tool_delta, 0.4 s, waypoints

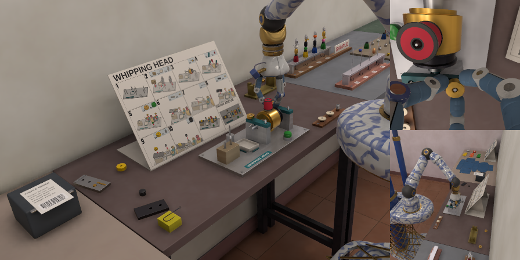R 193 494 1137, 0 100 -1, -27 1 96, 20, tips 0 -17 146, 19 3 146, -14 11 147. Base. Camera 581, -4 45 89, 100 9 0

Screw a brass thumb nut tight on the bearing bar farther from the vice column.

R500501501500499426508t500494500i500505501m496500500 B500500500
